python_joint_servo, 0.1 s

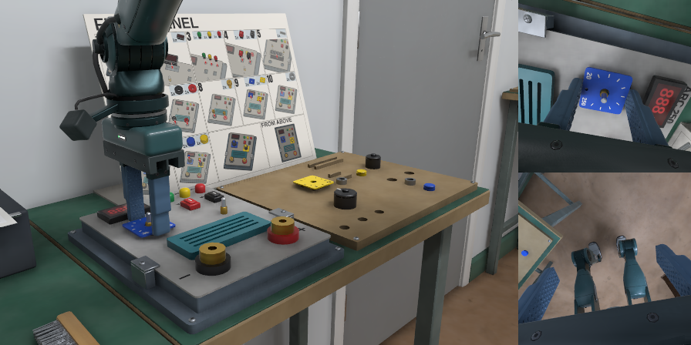R joints 113 26 -91 99 -68 95 -105, 412 -63 270, 0 0 -100, 0 -100 0, 110. L joints 42 108 -74 90 105 -60 -76, 243 638 34, 0 0 -100, 83 56 0, 49. Torso joints 367. Base. Camera -338 581 269, 94 -14 -30, -15 -99 -1
right.servo_j([1.976, 0.448, -1.590, 1.736, -1.184, 1.663, -1.839])
right.gripper.move(0.110)
left.servo_j([0.728, 1.878, -1.300, 1.568, 1.835, -1.041, -1.324])
left.gripper.move(0.049)
torso.move(0.367)
base.move(0.000, 0.000, 0.000)

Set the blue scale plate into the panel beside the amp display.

left.servo_j([0.726, 1.873, -1.305, 1.566, 1.834, -1.033, -1.324])
left.gripper.move(0.040)
